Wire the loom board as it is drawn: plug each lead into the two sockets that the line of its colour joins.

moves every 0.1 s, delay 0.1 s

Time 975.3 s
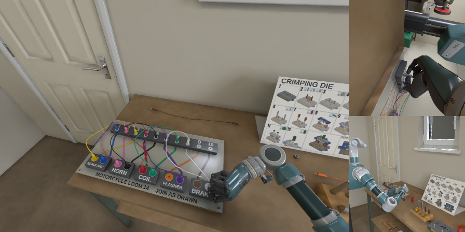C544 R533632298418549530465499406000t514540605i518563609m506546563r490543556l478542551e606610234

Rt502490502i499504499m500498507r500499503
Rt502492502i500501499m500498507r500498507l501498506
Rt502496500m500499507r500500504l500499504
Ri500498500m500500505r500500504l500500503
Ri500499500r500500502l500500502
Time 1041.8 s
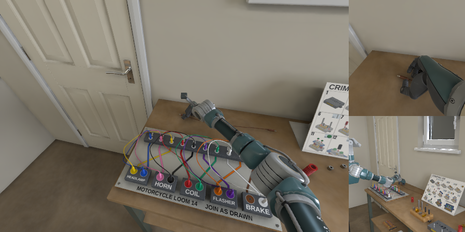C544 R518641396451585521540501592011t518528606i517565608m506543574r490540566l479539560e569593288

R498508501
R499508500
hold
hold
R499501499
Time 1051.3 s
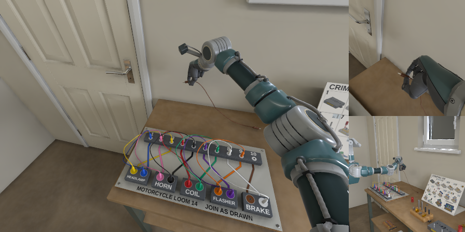C544 R523588394479598499492500600000t518536606i519555607m507545563r490543555l478542551e570561297

R529455484502484489500
R530455484502485489500e514472494
R529455483503485489500
R529455483504484489500
R529456483505484489500
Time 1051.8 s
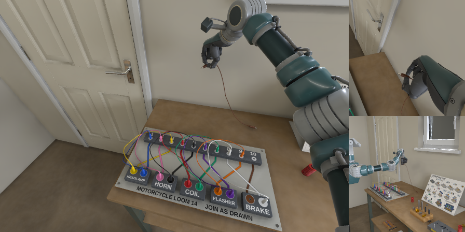C544 R539566386498600500465500594000t518536606i519555607m507545563r490543555l478542551e579548294

R529456483505485490500
R529456483505485490500
R530455483506484490500
R530455483507484490500
R530456482507485491500
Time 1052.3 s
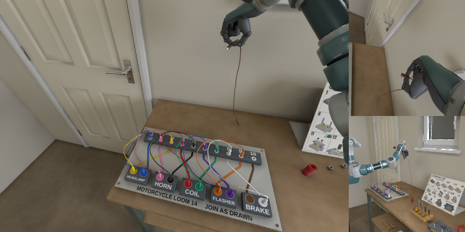C544 R556543379514598511440499580000t518536606i519555607m507545563r490543555l478542551e585538289

R530456482507485492500e508476487
R530456482508484492500
R531456482508484492500
R530457482509485492500
R528458482509485493500
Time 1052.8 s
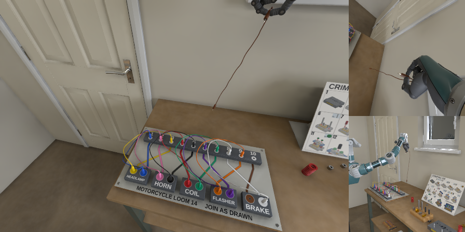C544 R572520371522593529420499560000t518536606i519555607m507545563r490543555l478542551e590526283

R524461480509485494500
R512470477507489496500
R499479474505493497500
R487489472
R480495472
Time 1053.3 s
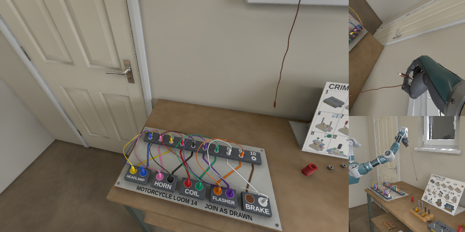C544 R579504361521587545410499544000t518536606i519555607m507545563r490543555l478542551e593519277

R477500472e517508490
R476500472t501505498i502494496
R476500471t501504498
R476500472t501503499i501495496
R476500472499499500500
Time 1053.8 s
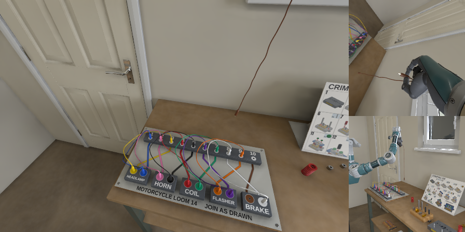C544 R569504347522586545410499544000t518536606i520555607m507545563r490543555l478542551e601523272

R476500473
R479500476
R482500480
R489500487
hold
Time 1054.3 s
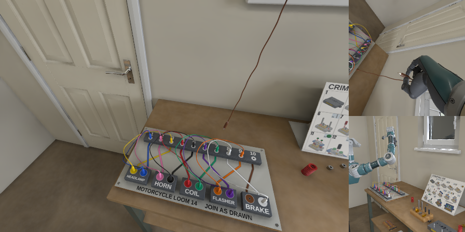C544 R559504335521587545410500543000t518535606i519555607m507545563r490543555l478542551e603525270

hold
hold
B500498500
B500494500
B500486500
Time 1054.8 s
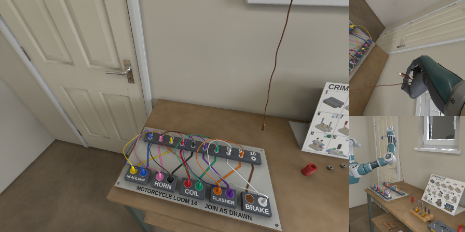C544 R559504335521587545410500543000t518535606i519555607m507545563r490543555l478542551e603525270

B500477500
B500468500
B500460500
B500455500
B500451501
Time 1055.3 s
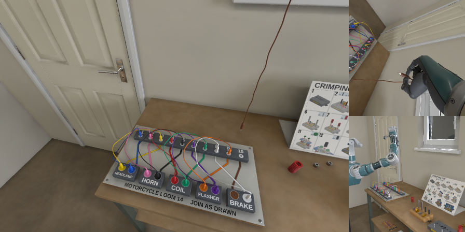C544 R559504335521587545410500543000t518535606i519555607m507545563r490543555l478542551e602525270

B500449501
B500448500
B500449500
R497499499 B500451500
B500454501
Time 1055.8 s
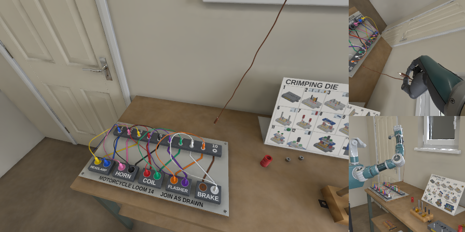C544 R559504335521587545410500543000t518535606i519555607m507545563r490543555l478542551e601525271

B500458500
B500464500
B500472500
B500480500
B500489500
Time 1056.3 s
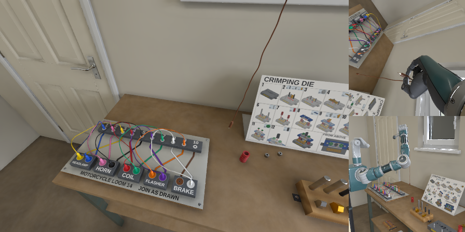C544 R558504335521587545410499543000t518535606i519555607m507545563r490543555l478542551e601525271

hold
hold
hold
hold
hold
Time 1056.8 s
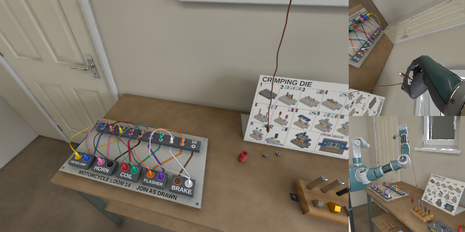C544 R558504335521587545410500543000t519535606i519555607m507545563r490543555l478542551e603524270

hold
hold
hold
hold
R493499508501499499500
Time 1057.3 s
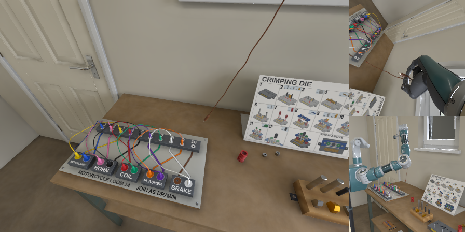C544 R559504335521587545410500543000t519535606i519555607m507545563r490543555l478542551e603525270

R486500518502498499500
R477500530502496499500
R472501538503495499500
R468503543504495498500
R466506544505495498500t500506497i501494497
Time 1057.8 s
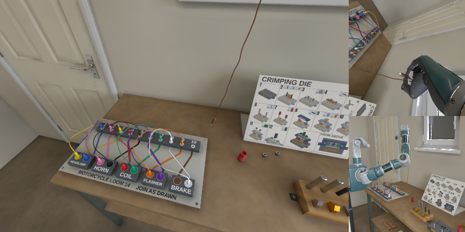C544 R550504349520585549407500538000t519535606i519555607m507545563r490543555l478542551e596523277

R465509542505494498500t500507496i501493496
R464513541505494499500t500508496i501492495
R464518539505494499500t501509496i502491494
R463522537505494499500t500510496i502490494e474508517
R463525535505494498500i502489493
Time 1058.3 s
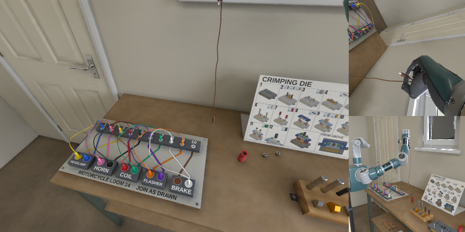C544 R532511371516581557404500528000t518536606i520555607m507545563r490543555l478542551e581524288

R463527534505494499500t501510495
R463529533505494499500
R467530531505495499500
R480536520504496499500
R497542507503496500500
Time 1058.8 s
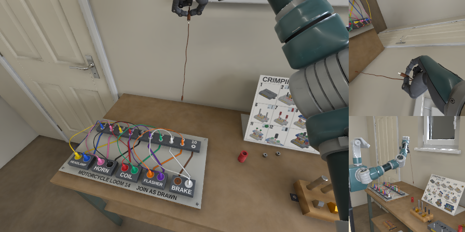C544 R515526388512576564402500518000t518537606i521555607m507545563r490543555l478542551e567530295

R519541491t501508496i500491494e536534496
R534534478t501504498i499494496e548533487
R543523469e551529480
R544516467500500500500t501505498e546524478
R545512468t501507497i502493495e543518475
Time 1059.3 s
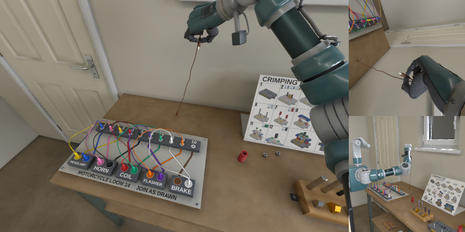C544 R528543380510574566401500516000t518536606i519555607m507545563r490543555l478542551e583546291

R544513469t501508496i502492494
R544517469501498500500t501509496i502490494
R543521470502496499500t501510495i502489492
R542526471503495499500
R540530472503493499500i502490493
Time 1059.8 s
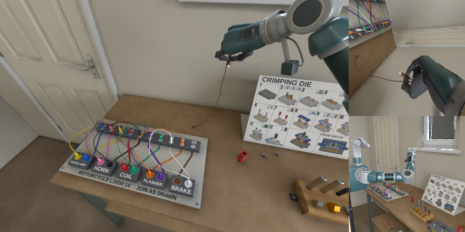C544 R551552365508572568401500512000t519536606i519555607m507545563r490543555l478542551e605558276

R539534473503492499500
R538535474504492500500
R536537475504493500500t501508497i502491494e522522454
R533540477504492500500t500504499i501494496e518519455
R527545481504492500500t500503499i500495496
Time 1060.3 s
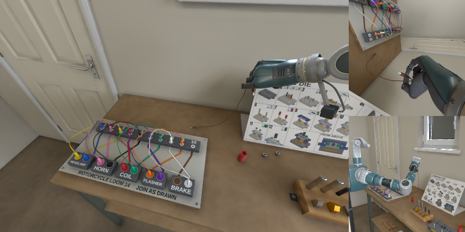C544 R570570352499567574400500499000t519536606i522555607m507545563r490543555l478542551e618571254

R521550485505492500500i498495496
R513554489505492500500
R503553492505491500500
R482545494505491500500
R462533495505491500500e493519499
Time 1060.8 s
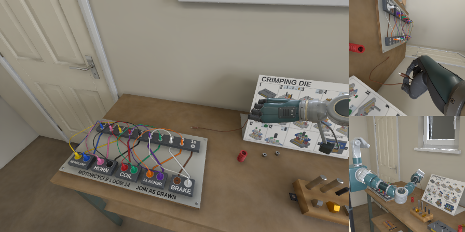C544 R577596346486561578401499483000t518535606i519555607m507545563r490543555l478542551e621582238

R448521495505491500500e492515506
R444513496505492501500
R443509497504492501500
R443508498504492501500
R443508498504492501500
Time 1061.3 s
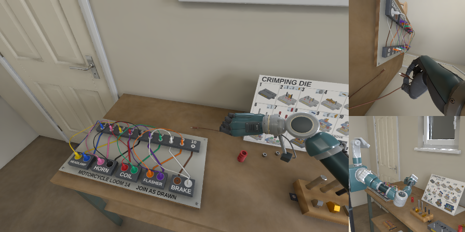C544 R551605344474554580405500469000t518535606i519555607m507545563r490543555l478542551e616591241

R443510497504492502500e483516518
R446513497504492502500
R451516497504493502500
R468524498
R486528499501498500500
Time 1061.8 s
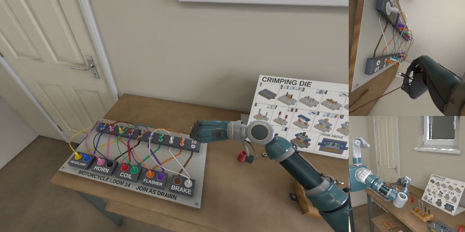C544 R524611343462547580410500457000t518535606i519555607m507545563r490543555l478542551e607600251

R497524499
R499515499
R499509500
R499507500
R499504499
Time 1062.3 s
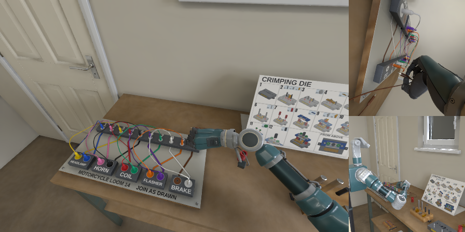C544 R522621343461547579410500456000t518535606i519555607m507545563r490543555l478542551e604605250

R499501499
hold
hold
hold
hold
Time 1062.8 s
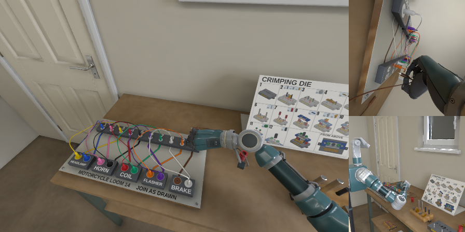C544 R522622343461547579410500456000t518535606i519555607m507545563r490543555l478542551e604606249

hold
hold
hold
hold
hold
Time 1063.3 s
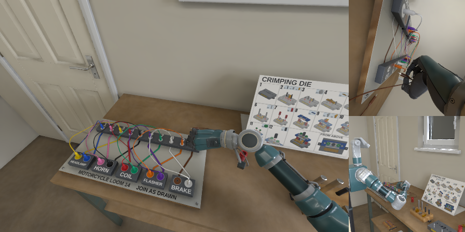C544 R522622343461547579410500456000t518535606i519555607m507545563r490543555l478542551e604606249

hold
hold
hold
hold
hold
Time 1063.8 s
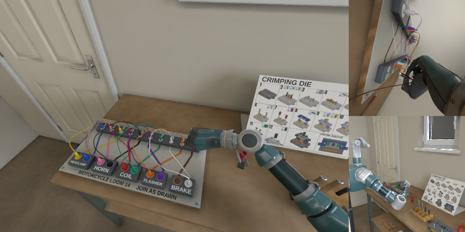C544 R522622343461547579410500456000t518535606i519555607m507545563r490543555l478542551e604606249

hold
hold
hold
hold
hold
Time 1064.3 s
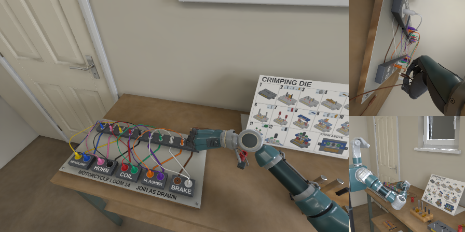C544 R522622343461547579410500456000t518535606i519555607m507545563r490543555l478542551e604606249

hold
hold
hold
hold
hold
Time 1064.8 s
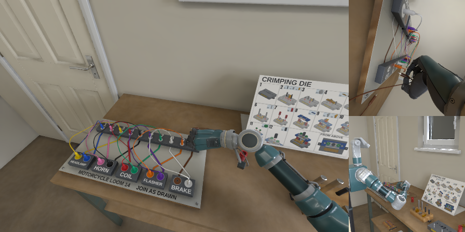C544 R522622343461547579410500456000t518535606i519555607m507545563r490543555l478542551e604606249

hold
hold
hold
hold
hold
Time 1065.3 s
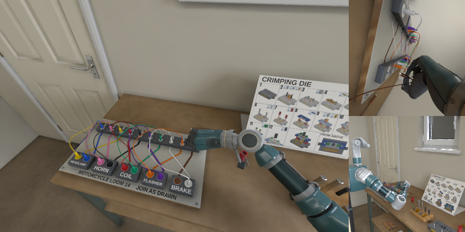C544 R522622343461547579410500456000t518535606i519555607m507545563r490543555l478542551e604606249

hold
hold
hold
hold
hold
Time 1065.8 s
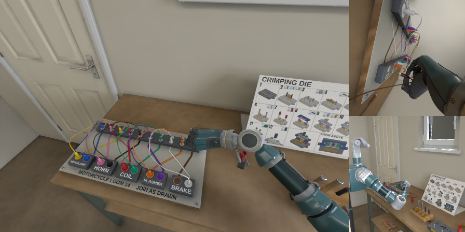C544 R522622343461547579410500456000t518535606i519555607m507545563r490543555l478542551e604606249

hold
hold
hold
hold
R499506500499500501500
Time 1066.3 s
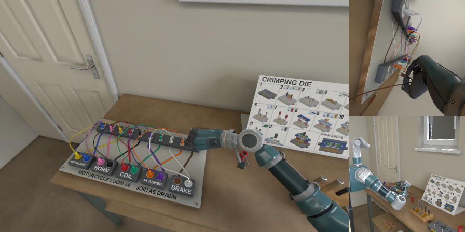C544 R522622343461547579410500456000t518535606i519555607m507545563r490543555l478542551e604606249

R499512501497500502500
R499515501497500503500
R499513501498500503500
R499510499
R499506499499501500500
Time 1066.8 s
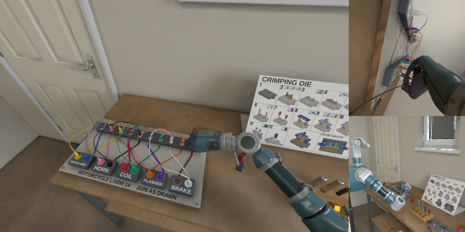C544 R522627344459548577410495456000t518535606i519555607m507545563r490543555l478542551e602608249

R499504498
R499504498
R500503496
R500501495e504498497
R500500493
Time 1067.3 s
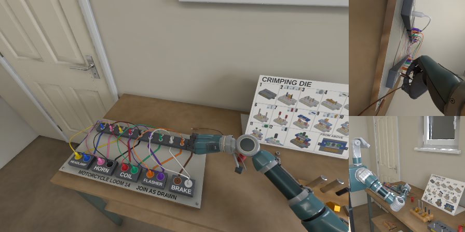C544 R523629343460549577410494457000t518535606i519555607m507545563r490543555l478542551e601609248

R500500493t501506498i501493496
R499501495t501507497i501492495
Rt502508496i502491494
R498501501t501510496
Rt501511495i502489493
